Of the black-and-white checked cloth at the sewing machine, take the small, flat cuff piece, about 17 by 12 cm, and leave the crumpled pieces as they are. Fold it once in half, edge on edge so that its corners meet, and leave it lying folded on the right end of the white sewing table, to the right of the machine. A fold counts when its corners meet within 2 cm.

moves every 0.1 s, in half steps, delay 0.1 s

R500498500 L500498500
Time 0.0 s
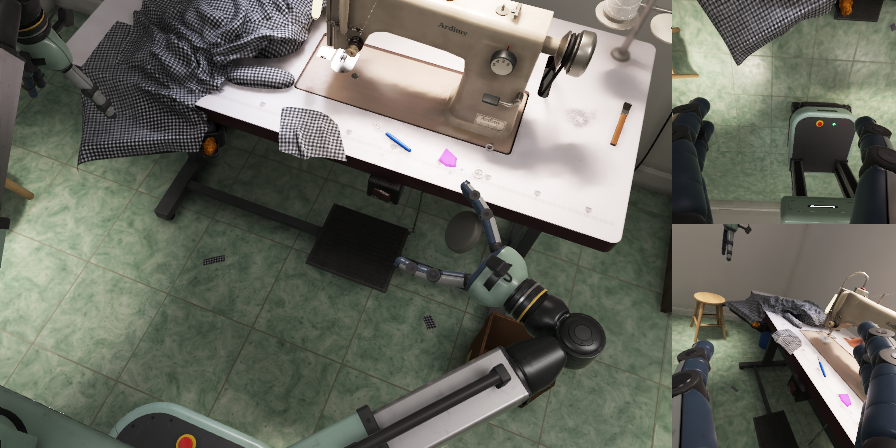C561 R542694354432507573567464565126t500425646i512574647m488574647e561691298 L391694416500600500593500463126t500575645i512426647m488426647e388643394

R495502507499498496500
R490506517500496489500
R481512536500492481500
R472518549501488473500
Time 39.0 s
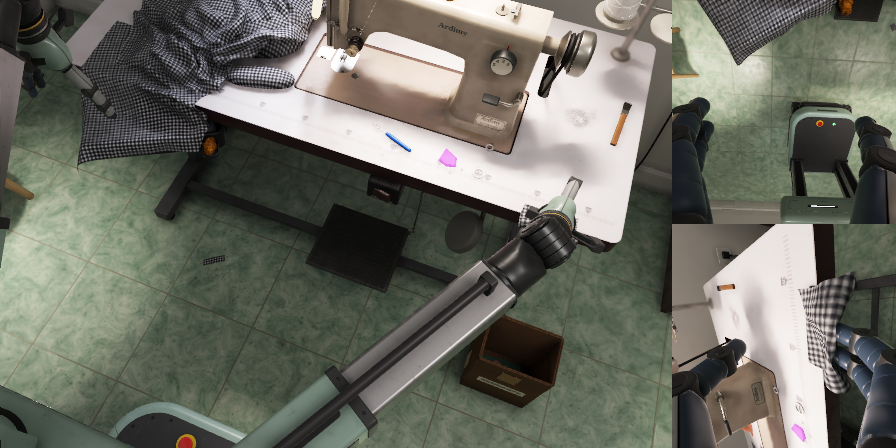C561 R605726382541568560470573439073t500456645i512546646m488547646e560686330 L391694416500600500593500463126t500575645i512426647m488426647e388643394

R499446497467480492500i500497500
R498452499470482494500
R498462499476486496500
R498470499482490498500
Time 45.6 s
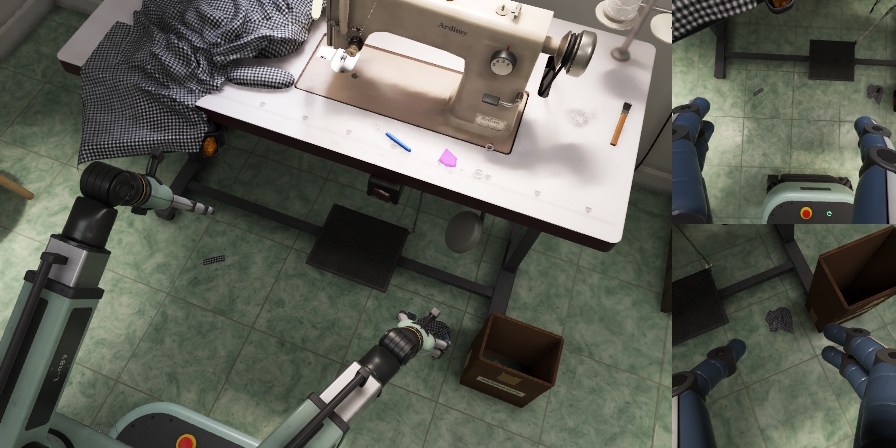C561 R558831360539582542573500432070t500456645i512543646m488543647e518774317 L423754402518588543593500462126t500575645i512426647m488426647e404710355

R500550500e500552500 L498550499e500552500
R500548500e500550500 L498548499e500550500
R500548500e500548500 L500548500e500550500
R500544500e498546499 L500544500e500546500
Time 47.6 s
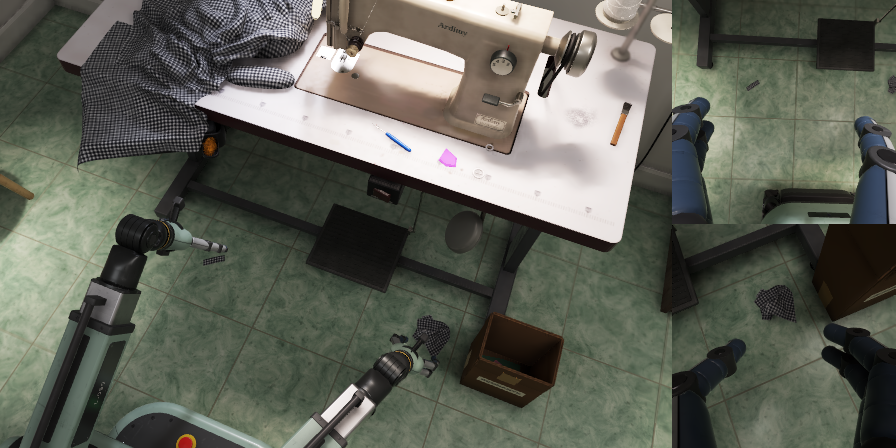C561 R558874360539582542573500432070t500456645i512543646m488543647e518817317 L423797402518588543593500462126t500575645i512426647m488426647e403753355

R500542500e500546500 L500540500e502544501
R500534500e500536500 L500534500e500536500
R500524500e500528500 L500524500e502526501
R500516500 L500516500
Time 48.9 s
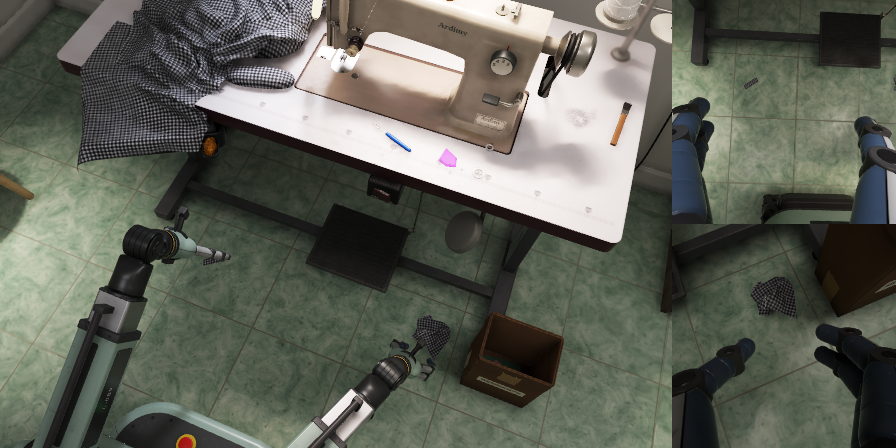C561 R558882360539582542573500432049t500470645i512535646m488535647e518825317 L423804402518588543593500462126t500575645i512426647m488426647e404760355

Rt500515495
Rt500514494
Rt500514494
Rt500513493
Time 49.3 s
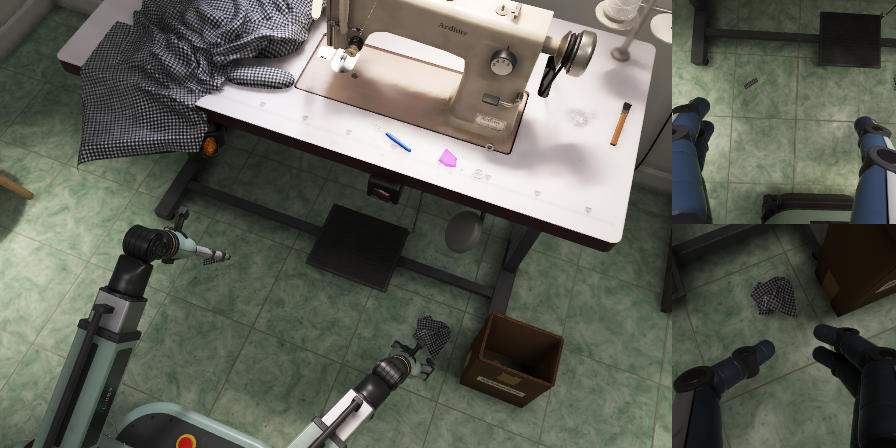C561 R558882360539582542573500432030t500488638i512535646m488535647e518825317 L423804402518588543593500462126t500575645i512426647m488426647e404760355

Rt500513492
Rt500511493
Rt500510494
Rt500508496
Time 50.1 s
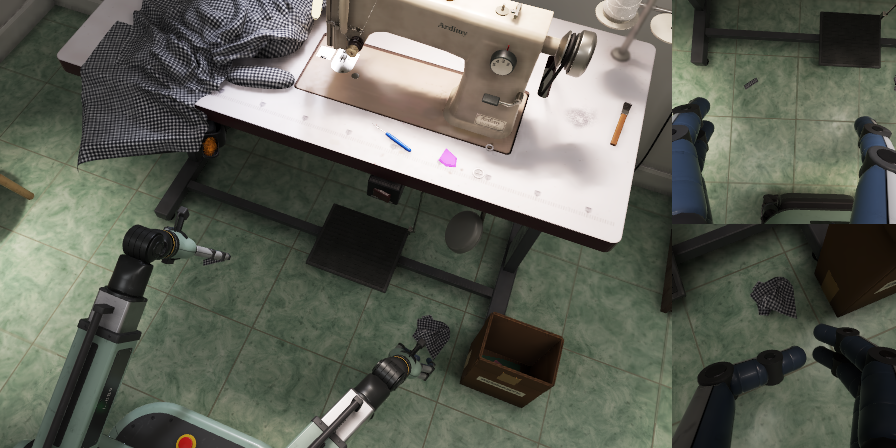C561 R558883360539582542574499433006t500511625i512535646m488535647e518826317 L423804402518588543593500462126t500575645i512426647m488426647e404761355

R510522508489476490500t500507494
R512528508486470485500t500508491
R513534511485464482500t500508492
R513536511483462481500t500507493
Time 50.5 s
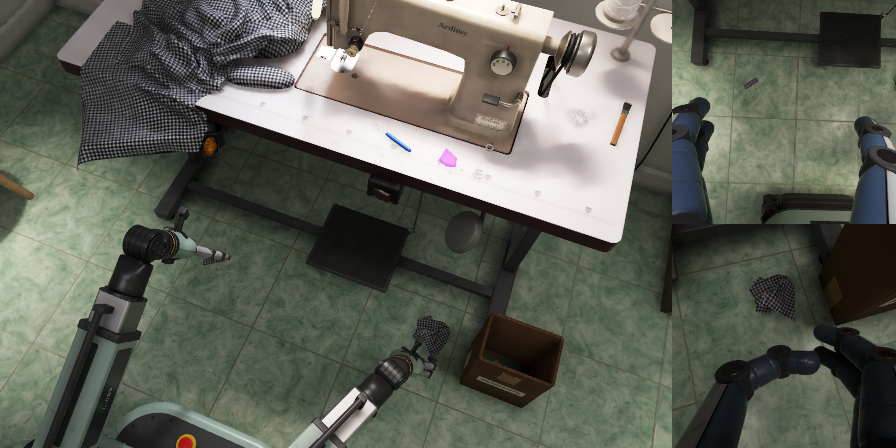C561 R560887362538582543584489446000t500520616i512535646m488535647e520830318 L423804402518588543593500462126t500575645i512426647m488426647e404761355

R515538512481462481500t500505494
R513538511481462481500
R515538512481462481500
R515536512483462481500t500501497
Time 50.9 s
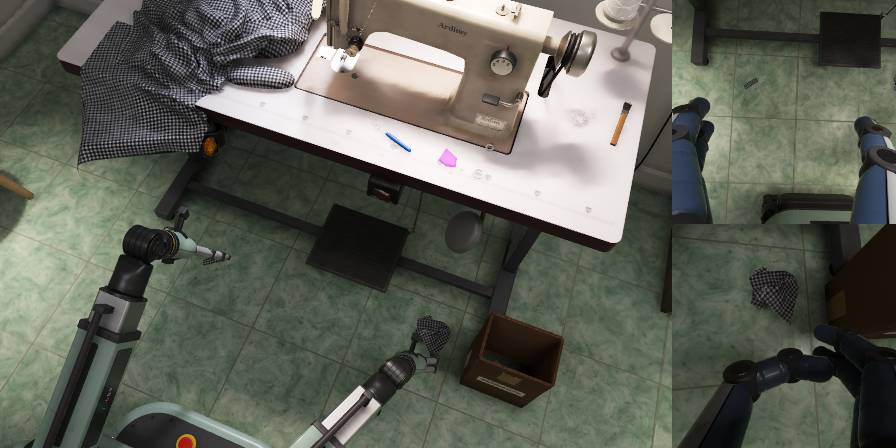C561 R562894364538582542591474468000t500525611i512535646m488535647e523835321 L423804402518588543593500462126t500575645i512426647m488426647e404761355

R516536510483462481500
R514538509481460481500t500501497
R515536512481460481500t500501497
R515538512481462481500
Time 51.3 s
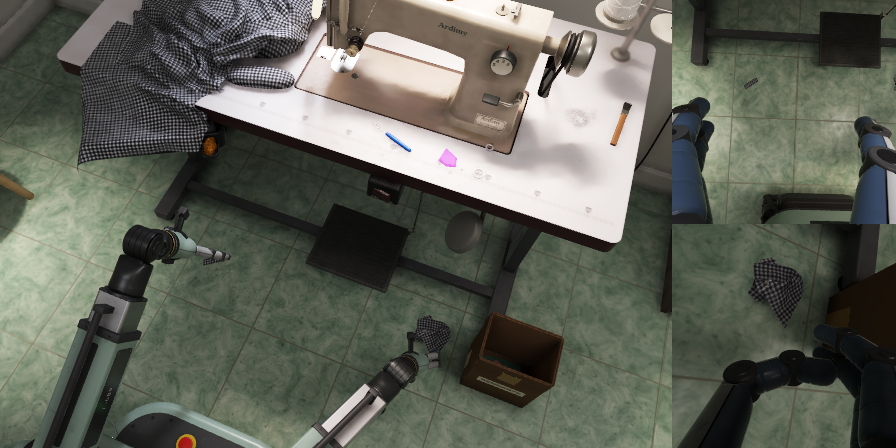C561 R565900366537583542592462493000t500526607i512535646m488535647e526841323 L423804402518588543593500462126t500575645i512426647m488426647e404761355

R515538512483462483500t500501497
R513538511483462481500t500500497
R513536511483462481500t500500497
R513536511481462481500t500500498
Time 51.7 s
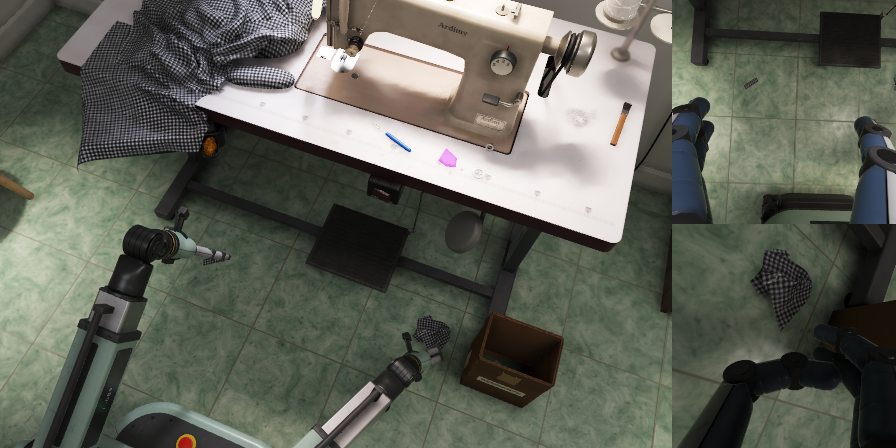C561 R567907368537583542586453518000t500527604i512535646m488535647e529846325 L423804402518588543593500462126t500575645i512426647m488426647e404761355

R515536512481462481500
R515536512481460481500t500501501
R515538512481460481500t500501502
R516536510483462483500t500501502
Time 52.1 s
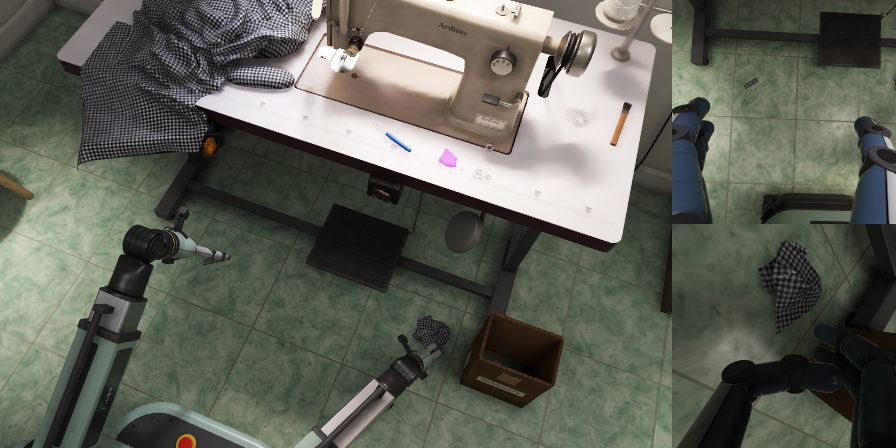C561 R570914369537583541574447542000t500528604i512535646m488535647e532852328 L423804402518588543593500462126t500575645i512426647m488426647e404761355

R514534509485466484500
R512528508486470485500
R508522507490476488500t500500499
R507514505493484491500
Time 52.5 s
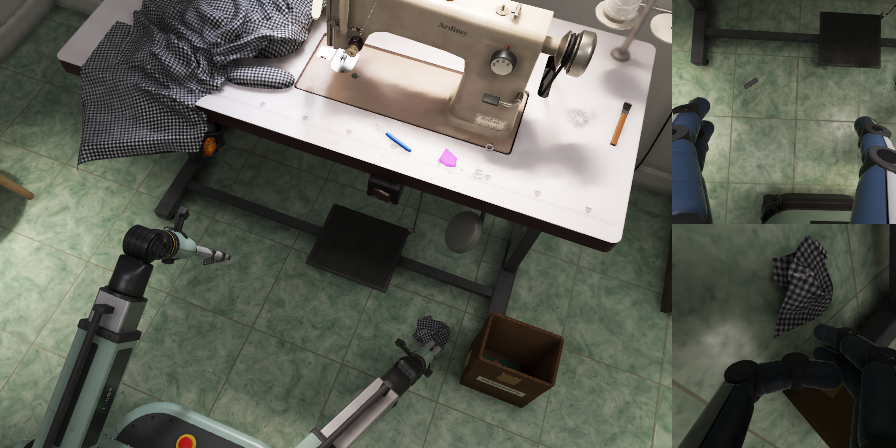C561 R572919371536584541559445559000t500528605i512535646m488535647e534857330 L423804402518588543593500462126t500575645i512426647m488426647e404761355

hold
R502502501t500500501
hold
hold
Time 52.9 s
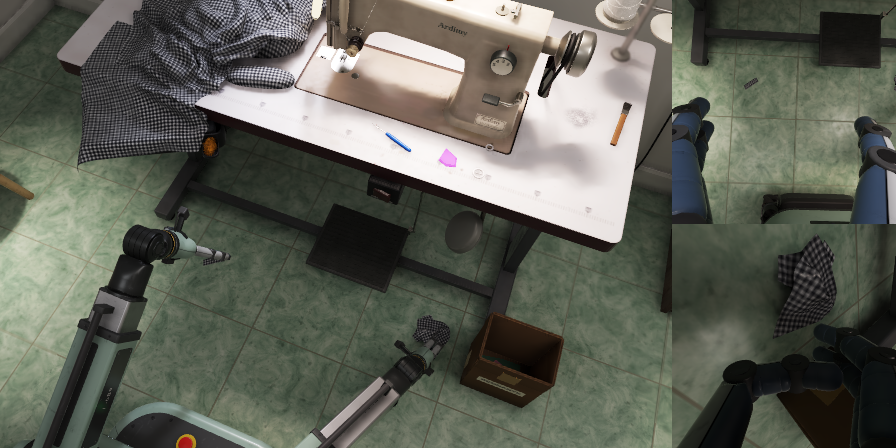C561 R573920371537584541556445562000t500528605i512535646m488535647e534858330 L423804402518588543593500462126t500575645i512426647m488426647e404761355

R501514503499500502500
R504532506497500503500t500500499
R507548509
R509552512
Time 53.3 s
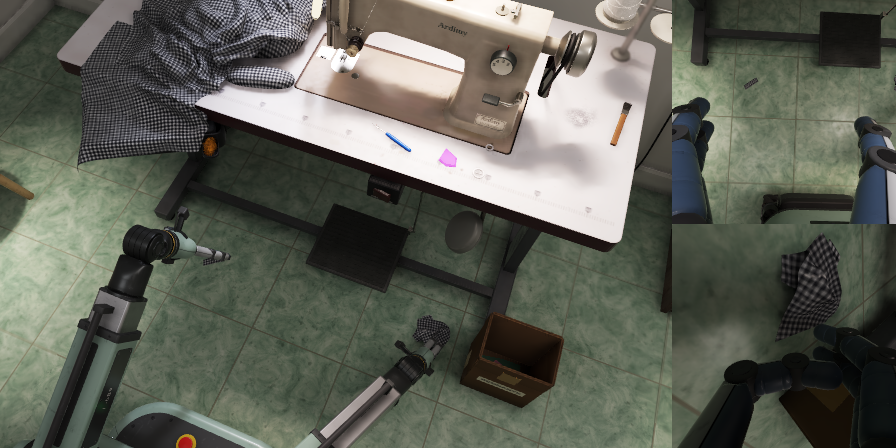C561 R573925372536585540557447563000t500528604i512535646m488535647e536861332 L423804402518588543593500462126t500575645i512426647m488426647e404761355

R507546509499500502500t500500501
R504536506
R501522503
R500510500
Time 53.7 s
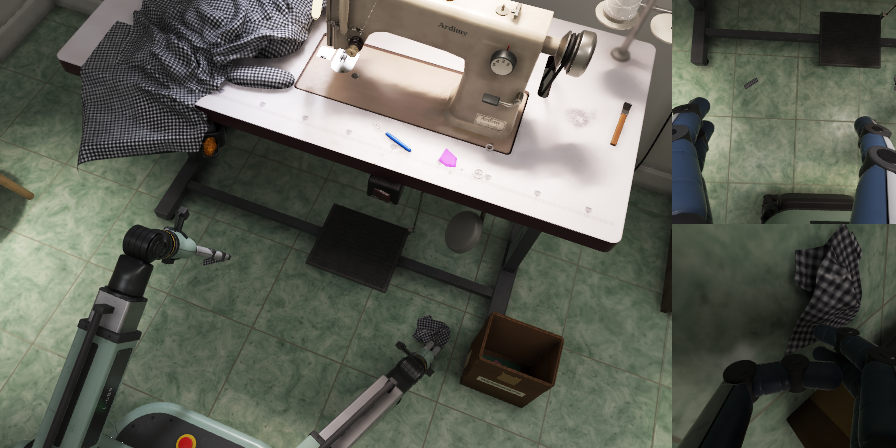C561 R574932373535585539557447563000t500528605i512535646m488535647e537867334 L423804402518588543593500462126t500575645i512426647m488426647e404761355

Rt500500499
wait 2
Rt500500501
hold
R502498501
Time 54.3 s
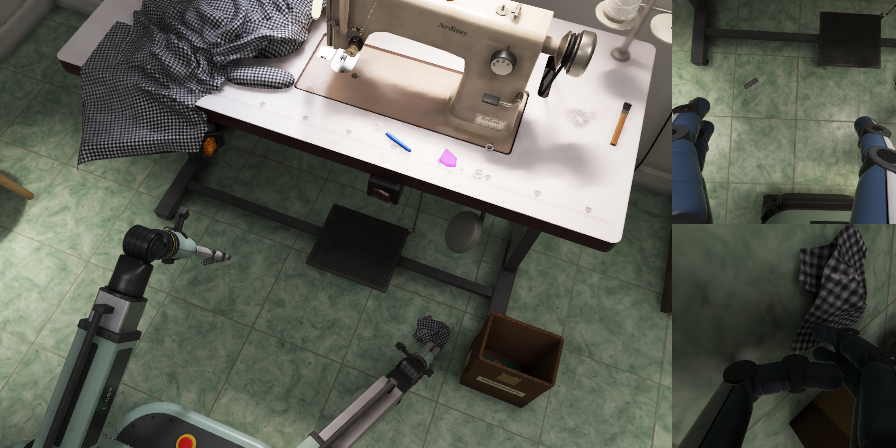C561 R574932373535585540557447563000t500528605i512535646m488535647e537868333 L423804402518588543593500462126t500575645i512426647m488426647e404761355

hold
Rt500500499
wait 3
R500500500t500500501
R500502500
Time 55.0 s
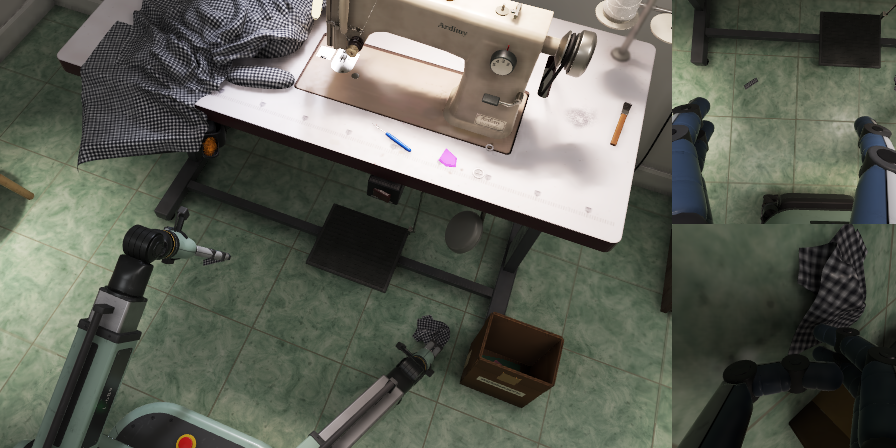C561 R574932373535585540557447563000t500528604i512535646m488535647e538868334 L423804402518588543593500462126t500575645i512426647m488426647e404761355

hold
Rt500500499
R500500500
hold
R500502500t500500501
hold
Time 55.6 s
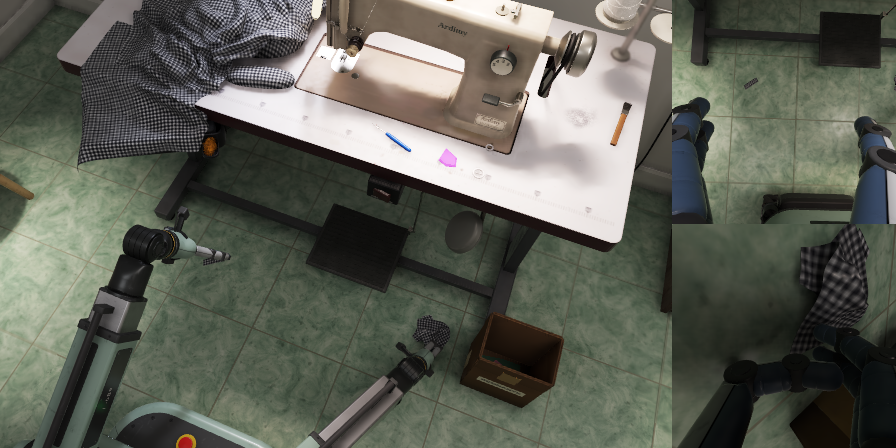C561 R574933373535585540557447563000t500528604i512535646m488535647e538868334 L423804402518588543593500462126t500575645i512426647m488426647e404761355

hold
hold
Rt500500499
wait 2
Rt500500501
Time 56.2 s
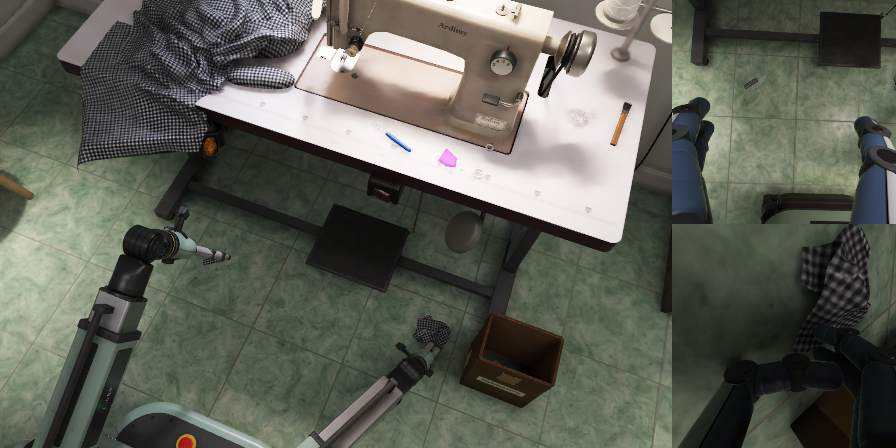C561 R574933373535585540557447563000t500528604i512535646m488535647e538869334 L423804402518588543593500462126t500575645i512426647m488426647e404761355

R500500500
hold
R500502500
Rt500500499
hold
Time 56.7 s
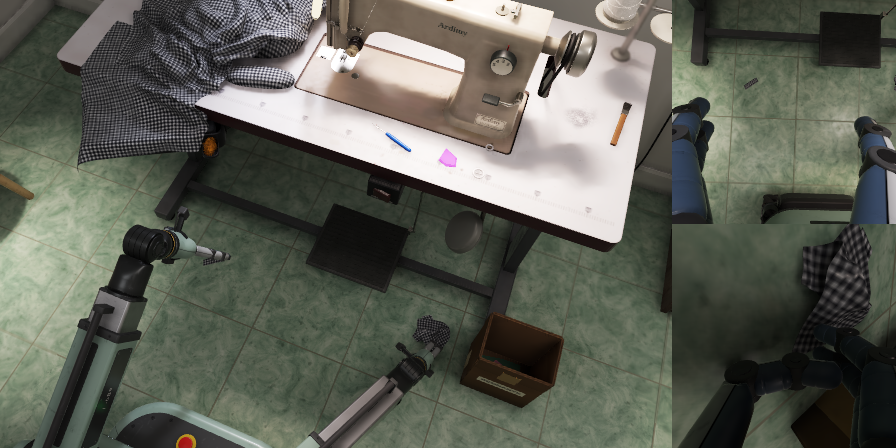C561 R574934373535585540557447563000t500528605i512535646m488535647e538869334 L423804402518588543593500462126t500575645i512426647m488426647e404761355

hold
hold
Rt500500501
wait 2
R500500500t500499499
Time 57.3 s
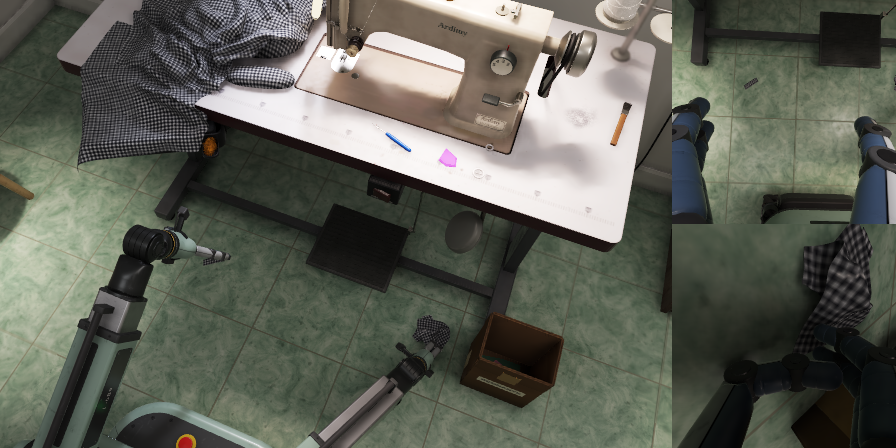C561 R574934373535585540557447563000t500528605i512535646m488535647e538869334 L423804402518588543593500462126t500575645i512426647m488426647e404761355

hold
R500502500
Rt500500501
hold
hold
